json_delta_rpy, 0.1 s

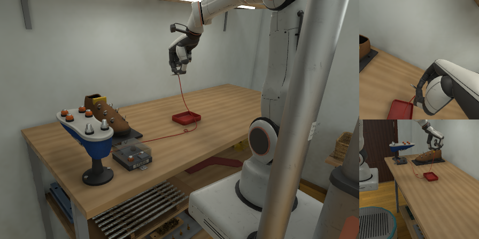R 647 -92 218, 0 -1 -100, 99 -12 0, 0, tips 24 58 156, 26 75 158, 9 63 92, -14 60 82, -30 58 75. Base. Camera -252 546 445, 75 -55 -37, -58 -82 4

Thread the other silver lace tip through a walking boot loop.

{"arm": {"position": {"x": 2.0, "y": 16.7, "z": 8.7}, "rotation": {"roll": 0.0, "pitch": 0.1, "yaw": 1.5}}}
